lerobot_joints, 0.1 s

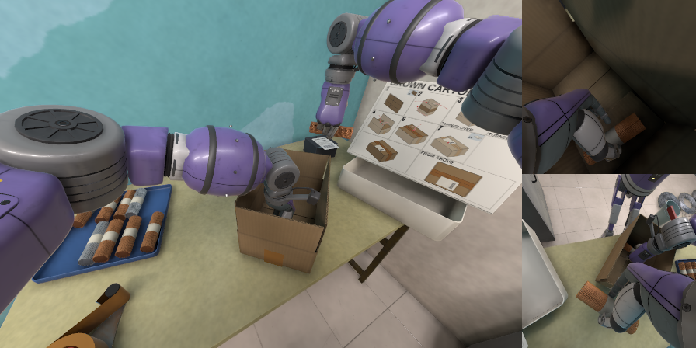R joints 141 34 -111 54 113 -96 -128, 617 -310 250, 48 -31 -82, -67 48 -57, 15, tips 15 25 124, 15 64 125, 7 45 63, -10 43 56. L joints 124 -1 -112 83 96 -63 46, 434 -116 34, -41 28 -87, -69 53 49, 26, tips 15 -18 124, 15 -73 125, 7 -44 72, -10 -41 65. Torso joints 423. Base. Camera 175 -16 458, 78 -15 -60, -19 -98 0
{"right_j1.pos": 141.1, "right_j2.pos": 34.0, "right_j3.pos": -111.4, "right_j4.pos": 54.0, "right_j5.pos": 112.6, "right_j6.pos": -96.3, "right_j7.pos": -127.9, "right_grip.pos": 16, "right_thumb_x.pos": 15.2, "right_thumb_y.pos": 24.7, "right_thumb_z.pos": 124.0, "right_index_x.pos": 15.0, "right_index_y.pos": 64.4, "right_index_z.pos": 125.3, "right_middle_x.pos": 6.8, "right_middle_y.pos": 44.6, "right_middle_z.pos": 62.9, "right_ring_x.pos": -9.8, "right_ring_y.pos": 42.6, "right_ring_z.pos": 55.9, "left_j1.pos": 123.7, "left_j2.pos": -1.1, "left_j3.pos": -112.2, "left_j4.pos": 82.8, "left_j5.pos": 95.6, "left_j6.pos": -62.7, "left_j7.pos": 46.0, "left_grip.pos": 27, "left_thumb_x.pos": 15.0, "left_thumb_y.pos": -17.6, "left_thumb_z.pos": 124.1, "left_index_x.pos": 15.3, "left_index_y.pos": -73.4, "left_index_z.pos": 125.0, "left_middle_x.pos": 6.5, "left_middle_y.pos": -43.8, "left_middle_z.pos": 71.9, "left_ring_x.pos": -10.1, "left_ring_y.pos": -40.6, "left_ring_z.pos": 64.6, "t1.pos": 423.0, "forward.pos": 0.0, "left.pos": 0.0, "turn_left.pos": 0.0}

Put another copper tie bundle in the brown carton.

{"right_j1.pos": 141.3, "right_j2.pos": 34.2, "right_j3.pos": -111.3, "right_j4.pos": 54.9, "right_j5.pos": 112.6, "right_j6.pos": -96.3, "right_j7.pos": -127.2, "right_grip.pos": 0, "right_thumb_x.pos": 19.4, "right_thumb_y.pos": 60.4, "right_thumb_z.pos": 110.0, "right_index_x.pos": 22.1, "right_index_y.pos": 30.0, "right_index_z.pos": 109.0, "right_middle_x.pos": 6.8, "right_middle_y.pos": 44.7, "right_middle_z.pos": 62.8, "right_ring_x.pos": -9.8, "right_ring_y.pos": 42.7, "right_ring_z.pos": 55.8, "left_j1.pos": 125.7, "left_j2.pos": -0.3, "left_j3.pos": -110.4, "left_j4.pos": 83.8, "left_j5.pos": 97.1, "left_j6.pos": -64.7, "left_j7.pos": 45.8, "left_grip.pos": 28, "left_thumb_x.pos": 14.8, "left_thumb_y.pos": -18.2, "left_thumb_z.pos": 124.1, "left_index_x.pos": 15.3, "left_index_y.pos": -77.2, "left_index_z.pos": 125.1, "left_middle_x.pos": 6.5, "left_middle_y.pos": -43.6, "left_middle_z.pos": 73.4, "left_ring_x.pos": -10.1, "left_ring_y.pos": -40.5, "left_ring_z.pos": 65.3, "t1.pos": 423.0, "forward.pos": 0.1, "left.pos": 0.0, "turn_left.pos": 0.0}
